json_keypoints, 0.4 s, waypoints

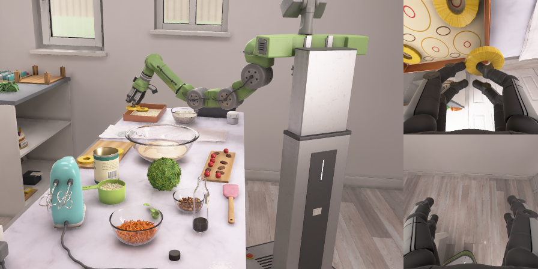R 479 -380 1150, 64 -30 -71, -42 -91 0, 126, tips 18 -74 147, 18 74 147, -18 74 147, -18 -74 147. L 623 608 1002, 32 36 -88, -74 67 1, 16, tips 18 16 147, 18 -16 146, -18 -12 145, -18 11 145. Base. Camera -1472 1184 1519, 86 -40 -30, -42 -91 3
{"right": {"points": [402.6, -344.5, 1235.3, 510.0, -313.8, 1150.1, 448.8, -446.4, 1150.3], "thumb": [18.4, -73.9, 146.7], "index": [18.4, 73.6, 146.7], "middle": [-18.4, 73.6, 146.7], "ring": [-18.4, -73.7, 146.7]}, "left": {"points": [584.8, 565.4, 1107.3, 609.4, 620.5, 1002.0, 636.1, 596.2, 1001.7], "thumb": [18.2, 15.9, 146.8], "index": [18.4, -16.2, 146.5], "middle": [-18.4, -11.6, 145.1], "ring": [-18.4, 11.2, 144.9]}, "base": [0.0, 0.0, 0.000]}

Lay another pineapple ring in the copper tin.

{"right": {"points": [402.5, -344.8, 1235.2, 509.9, -313.9, 1150.1, 448.8, -446.6, 1150.2]}, "left": {"points": [610.2, 547.3, 1102.9, 644.1, 596.1, 998.1, 659.3, 580.6, 998.0], "thumb": [18.2, 13.2, 145.7], "index": [18.4, -12.1, 145.4], "middle": [-18.4, -11.5, 145.1], "ring": [-18.4, 11.5, 145.1]}, "base": [-0.2, 0.0, 0.000]}
